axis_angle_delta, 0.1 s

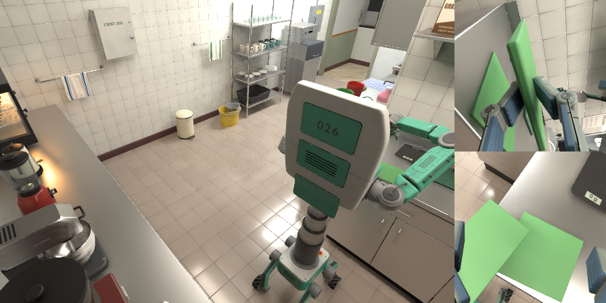R 599 -41 263, 57 21 -79, 35 -94 0, 116. L 478 45 109, 99 -17 0, 0 1 100, 9. Base. Camera -1091 -421 1146, 54 61 -58, 75 -66 0

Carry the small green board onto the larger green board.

right position: -0.1 -0.3 -0.9
left position: -0.1 -1.0 -0.5; rotation: -0.22 -0.20 -0.95 1.6; gripper: 0.0
base: 0.0 0.0 0.0
